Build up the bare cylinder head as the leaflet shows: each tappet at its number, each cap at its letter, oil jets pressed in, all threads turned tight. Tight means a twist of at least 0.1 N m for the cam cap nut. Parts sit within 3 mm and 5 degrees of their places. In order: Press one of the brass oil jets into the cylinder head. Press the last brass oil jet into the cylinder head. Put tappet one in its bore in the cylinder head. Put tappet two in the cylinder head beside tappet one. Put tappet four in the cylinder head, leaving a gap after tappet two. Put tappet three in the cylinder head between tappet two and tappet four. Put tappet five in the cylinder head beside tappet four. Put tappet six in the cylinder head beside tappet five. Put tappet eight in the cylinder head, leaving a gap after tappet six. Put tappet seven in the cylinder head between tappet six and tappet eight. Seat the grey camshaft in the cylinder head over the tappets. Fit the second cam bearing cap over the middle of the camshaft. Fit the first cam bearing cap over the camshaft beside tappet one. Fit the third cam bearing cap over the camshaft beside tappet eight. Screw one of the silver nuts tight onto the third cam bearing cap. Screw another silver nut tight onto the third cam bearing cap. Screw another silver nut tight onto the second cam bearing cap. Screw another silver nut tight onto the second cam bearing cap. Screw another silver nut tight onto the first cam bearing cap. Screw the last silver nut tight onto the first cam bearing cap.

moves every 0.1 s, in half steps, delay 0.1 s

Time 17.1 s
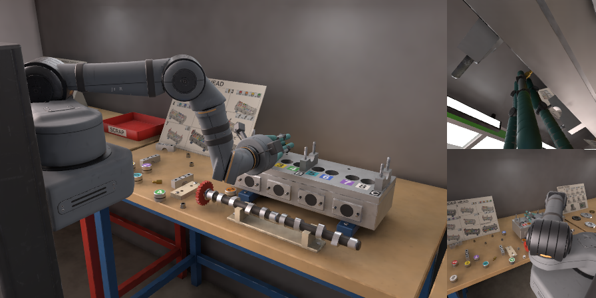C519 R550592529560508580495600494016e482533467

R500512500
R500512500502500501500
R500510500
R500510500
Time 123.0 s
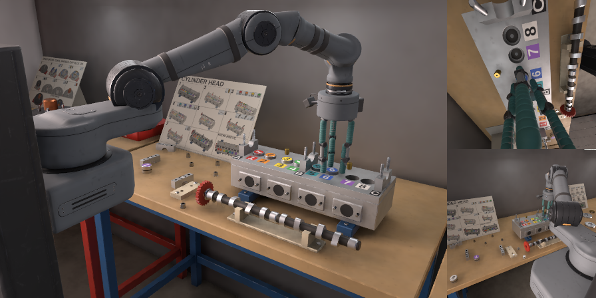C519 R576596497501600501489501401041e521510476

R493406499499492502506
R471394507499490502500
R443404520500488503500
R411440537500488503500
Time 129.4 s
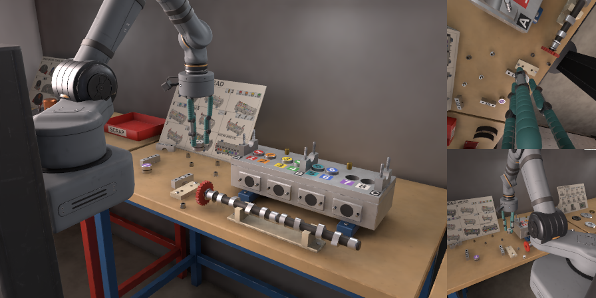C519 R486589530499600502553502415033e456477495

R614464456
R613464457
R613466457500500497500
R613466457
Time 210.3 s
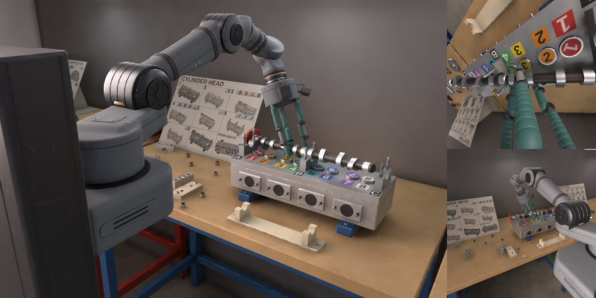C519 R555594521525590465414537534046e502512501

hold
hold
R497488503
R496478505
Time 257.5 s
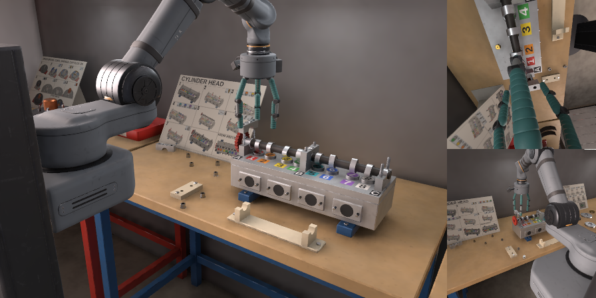C519 R527577533500600501491501400093e489483492

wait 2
R501500498
hold
R501500498
hold
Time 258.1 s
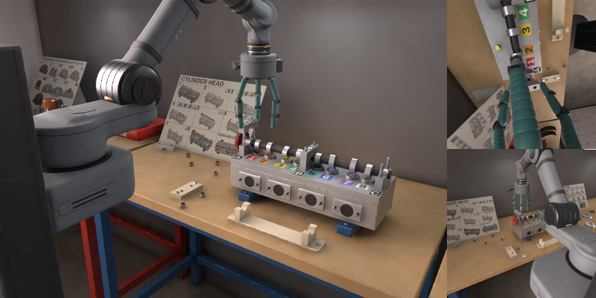C519 R527577532500600501491501400093e489483491

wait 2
R500500500
R500504500
R500508500
R500510500
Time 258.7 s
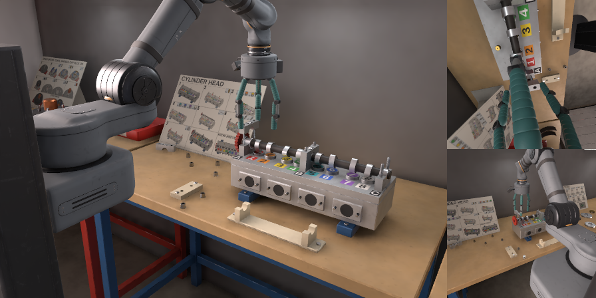C519 R528578532500600501491501400093e490483491

R500510500
R500510500
R500508500
R500508500
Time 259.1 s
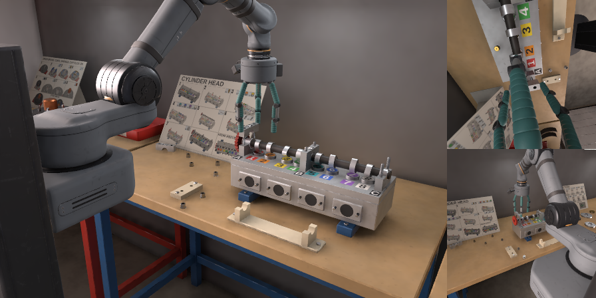C519 R528580532500600501491501400093e490484492

R500510500
R500512500
R500512500
R500510500
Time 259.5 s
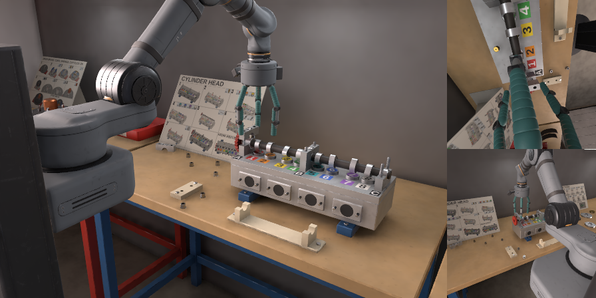C519 R528583532500600501491501400093e490485493

R500510500
R499510502
R499510502
R500510500
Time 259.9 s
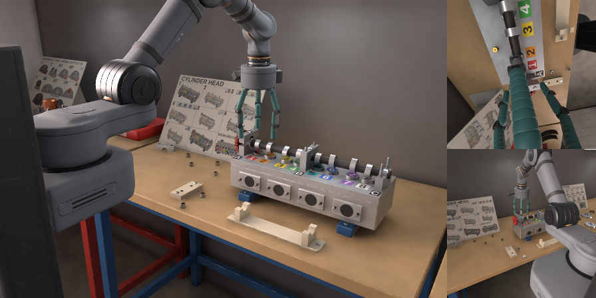C519 R528585532500600501491501400093e491486493

R500512500
R500500500
hold
hold
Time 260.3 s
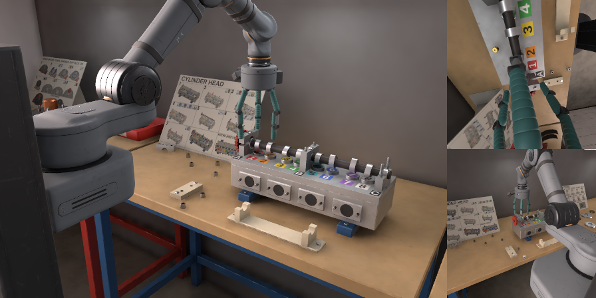C519 R528585532500600501491501400093e491486493

hold
hold
hold
R500490500
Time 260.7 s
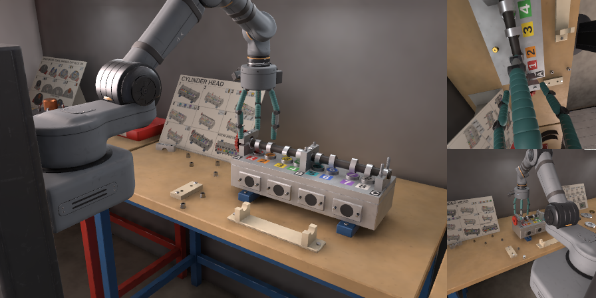C519 R528585532500600501491501400093e491486493

R500480500
R500472500
R498474499499500502500
R500476500
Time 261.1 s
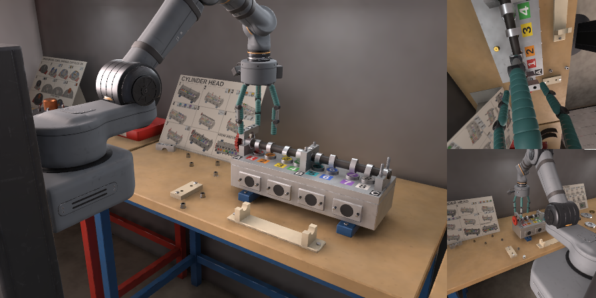C519 R528581532500600501491501400093e490484492

R500478500
R500486500
hold
hold
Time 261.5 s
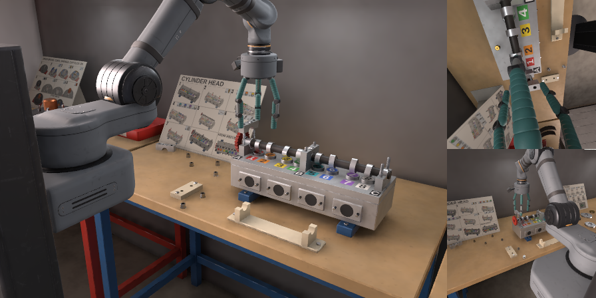C519 R527577532500600500491500400093e490484492

hold
R500500500
R500502500
R502504501
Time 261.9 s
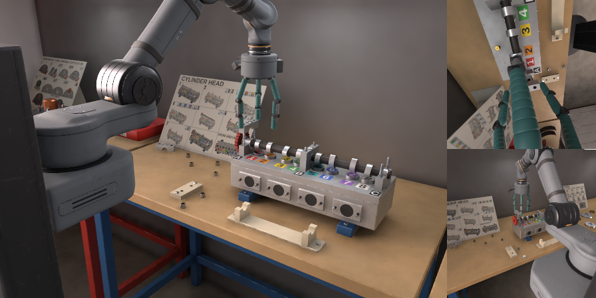C519 R528577532500600500491500400093e490484492

R502508501
R502510501
R500510500
R498510499
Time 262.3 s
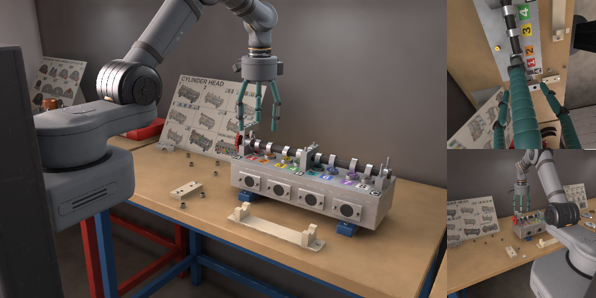C519 R528579533500600500491500400093e490484492

R497512500
R499512502
R500510500
R500510500
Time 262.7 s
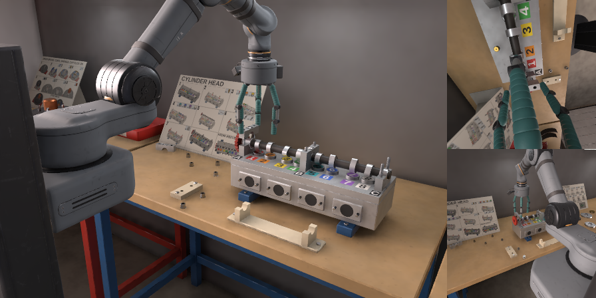C519 R528582532500600500491500400093e490485493

R500510500
R500510500
R500510500
R500512500
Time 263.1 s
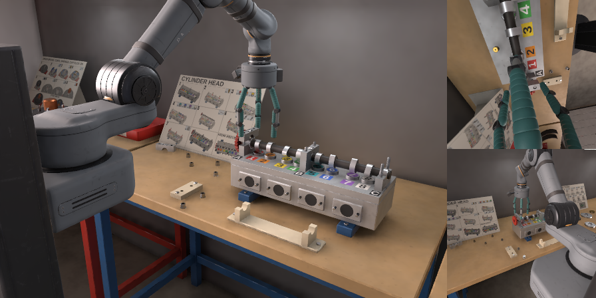C519 R528584532500600500491500400093e491486493

R500512500
R500512500
R500500500
hold
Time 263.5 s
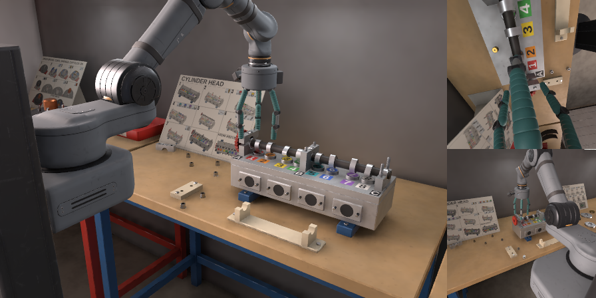C519 R528585532499600501491501400093e492486494

hold
hold
hold
hold
R500490500
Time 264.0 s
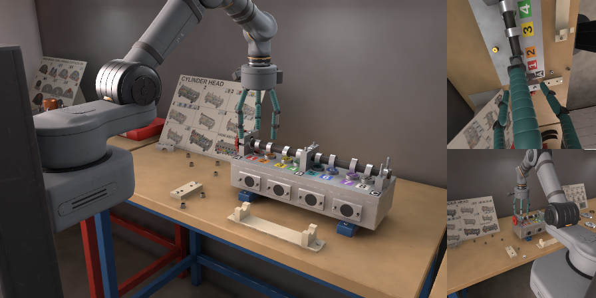C519 R528585532500600500491500400093e491486493

R500478500
R500474500
R500474500
R500476500
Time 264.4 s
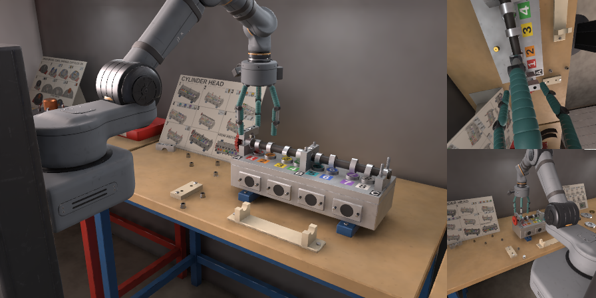C519 R528582532500600500491500400093e491485493

R500478500
R500486500
hold
hold
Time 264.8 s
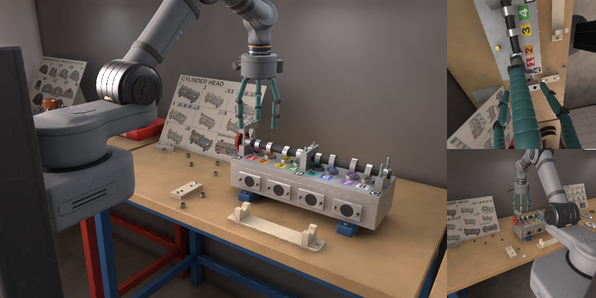C519 R528577532500600500491500400093e490484492

hold
R500500500497500495500
R500500500493500489500
R499500502495500490500
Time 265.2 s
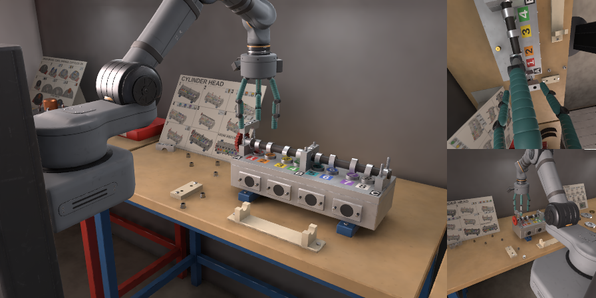C519 R528578532502600499491499400093e489484492

hold
hold
hold
hold
